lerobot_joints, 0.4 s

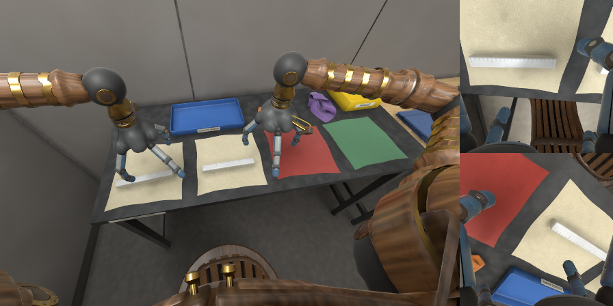R joints 61 88 -86 133 91 -95 -7, 503 -235 132, 0 0 -100, 19 98 0, 159, tips 0 -91 179, 146 0 157, 0 87 179, -146 0 158. L joints 57 105 -94 133 -82 77 35, 499 203 135, -1 1 -100, 77 -64 -1, 156, tips 0 91 179, 146 0 157, 0 -85 179, -146 0 157. Torso joints 269. Base. Head -10 54. Camera 108 -13 654, 58 -10 -81, -17 -99 0
{"right_j1.pos": 61.0, "right_j2.pos": 87.5, "right_j3.pos": -85.6, "right_j4.pos": 133.0, "right_j5.pos": 91.2, "right_j6.pos": -95.1, "right_j7.pos": -7.0, "right_grip.pos": 81, "right_thumb_x.pos": 0.0, "right_thumb_y.pos": -91.2, "right_thumb_z.pos": 179.3, "right_index_x.pos": 146.2, "right_index_y.pos": -0.2, "right_index_z.pos": 157.4, "right_middle_x.pos": 0.0, "right_middle_y.pos": 87.0, "right_middle_z.pos": 179.3, "right_ring_x.pos": -146.1, "right_ring_y.pos": 0.3, "right_ring_z.pos": 157.5, "left_j1.pos": 56.7, "left_j2.pos": 104.6, "left_j3.pos": -94.3, "left_j4.pos": 133.1, "left_j5.pos": -81.7, "left_j6.pos": 77.5, "left_j7.pos": 35.4, "left_grip.pos": 80, "left_thumb_x.pos": 0.0, "left_thumb_y.pos": 90.8, "left_thumb_z.pos": 179.3, "left_index_x.pos": 145.6, "left_index_y.pos": 0.0, "left_index_z.pos": 157.4, "left_middle_x.pos": -0.1, "left_middle_y.pos": -85.1, "left_middle_z.pos": 179.0, "left_ring_x.pos": -145.6, "left_ring_y.pos": 0.1, "left_ring_z.pos": 157.4, "t1.pos": 269.2, "forward.pos": 0.0, "left.pos": 0.0, "turn_left.pos": 0.0, "pan.pos": -9.9, "tilt.pos": 54.0}

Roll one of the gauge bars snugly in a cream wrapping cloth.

{"right_j1.pos": 61.5, "right_j2.pos": 87.0, "right_j3.pos": -86.1, "right_j4.pos": 135.1, "right_j5.pos": 90.7, "right_j6.pos": -95.0, "right_j7.pos": -7.7, "right_grip.pos": 67, "right_thumb_x.pos": 0.0, "right_thumb_y.pos": -79.0, "right_thumb_z.pos": 179.3, "right_index_x.pos": 146.5, "right_index_y.pos": -0.2, "right_index_z.pos": 157.6, "right_middle_x.pos": 0.0, "right_middle_y.pos": 69.1, "right_middle_z.pos": 179.3, "right_ring_x.pos": -146.2, "right_ring_y.pos": 0.3, "right_ring_z.pos": 157.6, "left_j1.pos": 54.7, "left_j2.pos": 104.1, "left_j3.pos": -94.4, "left_j4.pos": 134.2, "left_j5.pos": -82.2, "left_j6.pos": 77.3, "left_j7.pos": 33.7, "left_grip.pos": 65, "left_thumb_x.pos": 0.0, "left_thumb_y.pos": 77.8, "left_thumb_z.pos": 179.3, "left_index_x.pos": 145.7, "left_index_y.pos": 0.0, "left_index_z.pos": 157.3, "left_middle_x.pos": 0.0, "left_middle_y.pos": -66.1, "left_middle_z.pos": 179.0, "left_ring_x.pos": -145.7, "left_ring_y.pos": 0.1, "left_ring_z.pos": 157.3, "t1.pos": 269.2, "forward.pos": 0.0, "left.pos": 0.2, "turn_left.pos": 0.0, "pan.pos": -9.9, "tilt.pos": 54.0}
